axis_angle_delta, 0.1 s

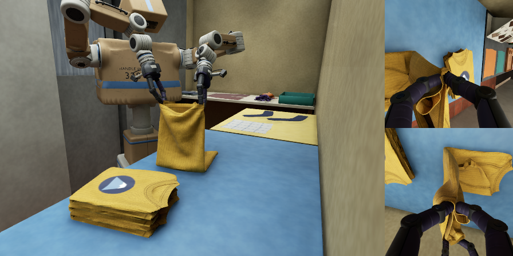R 417 -43 1045, 43 17 -88, -64 74 -17, 0, tips 0 -1 144, 0 16 145. L 535 62 1052, 59 -41 -70, 46 -54 71, 0, tips 0 0 144, 0 -16 144. Base. Camera 1227 -349 1169, -85 46 -26, 47 88 2

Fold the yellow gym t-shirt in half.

right position: 0.0 0.0 0.0; gripper: 0.0; thumb: 0.0 1.0 -0.5; index: 0.0 -1.8 -0.7
left position: 0.0 0.0 0.0; rotation: -0.12 -0.97 -0.21 0.1; thumb: 0.0 -2.6 -1.9; index: 0.0 4.0 -2.4
base: 0.0 0.0 0.0
